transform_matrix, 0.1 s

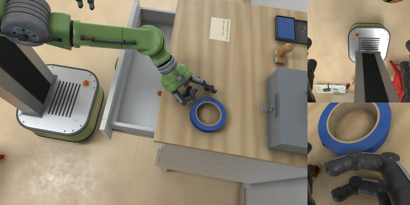R 759 -166 8, 65 -37 -67, -64 -74 -21, 36, tips 18 -74 147, 18 -22 98, -18 -22 98, -18 -78 145. L 371 119 150, 0 0 -100, 0 -100 0, 126, tips 18 74 147, 18 -74 147, -18 -74 147, -18 74 147. Camera 665 -472 719, -5 37 -93, 99 17 2
right matrix: 0.417 -0.639 0.646 0.759 -0.561 -0.740 -0.371 -0.166 0.716 -0.208 -0.667 0.008; gripper: 0.036; thumb: 0.018 -0.074 0.147; index: 0.018 -0.022 0.098; middle: -0.018 -0.022 0.098; ring: -0.018 -0.078 0.145
left matrix: 1.000 -0.001 -0.003 0.371 -0.001 -1.000 -0.001 0.119 -0.003 0.001 -1.000 0.150; gripper: 0.126; thumb: 0.018 0.074 0.147; index: 0.018 -0.074 0.147; middle: -0.018 -0.074 0.147; ring: -0.018 0.074 0.147

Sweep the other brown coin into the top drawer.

right matrix: 0.423 -0.641 0.641 0.718 -0.553 -0.743 -0.378 -0.172 0.718 -0.194 -0.668 0.005; index: 0.018 -0.022 0.097; middle: -0.018 -0.022 0.097; ring: -0.018 -0.074 0.147
left matrix: 1.000 -0.001 0.000 0.370 -0.001 -1.000 0.000 0.118 0.000 0.000 -1.000 0.150
